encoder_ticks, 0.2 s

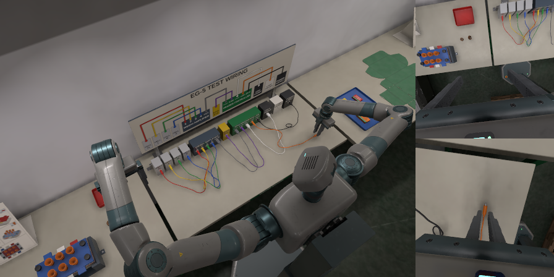R joints 84 85 -108 105 83 -67 113, 437 -582 42, 0 0 -100, -100 3 0, 18. L joints 0 125 17 91 127 -103 11, 428 550 543, 0 0 -100, 0 -100 0, 128. Torso joints 786. Base. Camera -134 508 1513, 50 -28 -82, -53 -85 -4
3004,3018,822,3244,2991,1283,3338,18,2046,3473,2242,3080,3488,874,2170,128,786,0,0,2048

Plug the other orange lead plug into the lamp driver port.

2978,3006,811,3222,2985,1320,3333,18,2046,3473,2242,3080,3488,873,2170,128,786,0,0,2048
